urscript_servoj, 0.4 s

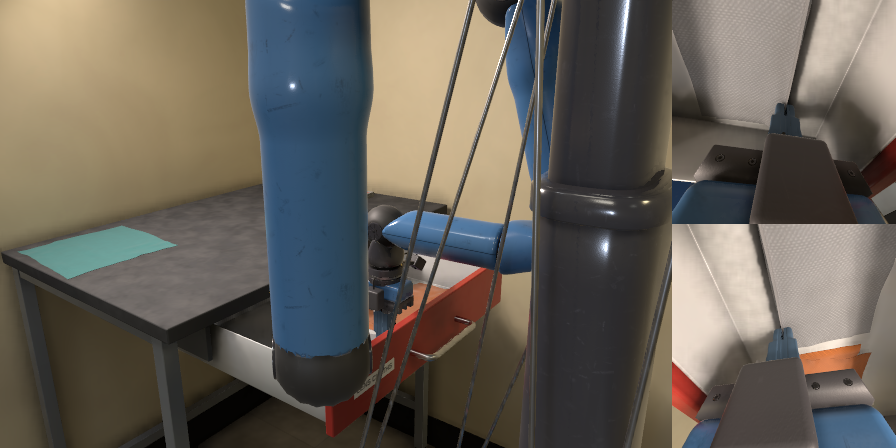R joints -5 -23 114 0 -91 -86, 289 -198 687, 1 0 -100, 100 0 1, 2. L joints -47 -8 102 0 -94 -43, 289 -7 687, 1 0 -100, -100 0 -1, 2. Torso joints 626. Base. Camera -261 596 1210, 61 -74 -29, -77 -63 -3
servoj([-0.0828, -0.4065, 1.9936, -0.0004, -1.5822, -1.4925]) # right
rq_move(250) # right
servoj([-0.8178, -0.1440, 1.7835, -0.0030, -1.6320, -0.7516]) # left
rq_move(250) # left
set_torso([0.626])
set_base([0.000, 0.000, 0.0000])

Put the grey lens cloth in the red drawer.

servoj([-0.0845, -0.4152, 1.9913, -0.0012, -1.5759, -1.4908]) # right
rq_move(254) # right
servoj([-0.8247, -0.1497, 1.7809, 0.0030, -1.6284, -0.7442]) # left
rq_move(253) # left
set_base([0.000, 0.000, 0.0003])
